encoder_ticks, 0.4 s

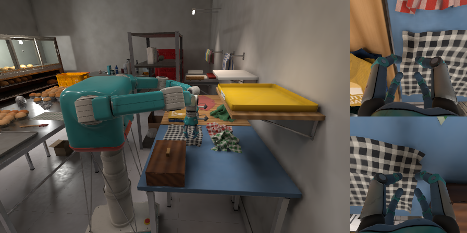R joints 98 17 -95 71 -77 71 30, 476 14 60, -1 -1 -100, -76 -65 1, 39, tips 0 -26 123, 26 0 123, 0 26 123, -26 0 123. L joints 72 50 -69 85 -96 86 -6, 525 242 55, -1 1 -100, 57 -82 -1, 40, tips 0 27 124, 27 0 123, 0 -27 123, -27 0 123. Torso joints 405. Base. Camera 327 -928 567, 6 92 -38, 100 -7 -2
3165,2240,967,2858,1174,2860,2390,39,0,-26,123,26,0,123,0,26,123,-26,0,123,2870,2611,1268,3011,951,3026,1978,40,0,27,124,27,0,123,0,-27,123,-27,0,123,405,0,0,2048

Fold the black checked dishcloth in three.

3166,2241,962,2872,1175,2853,2460,40,0,-27,123,27,0,123,0,27,124,-27,0,124,2866,2618,1268,3021,950,3024,1982,40,0,27,124,27,0,123,0,-27,123,-27,0,123,405,0,0,2048
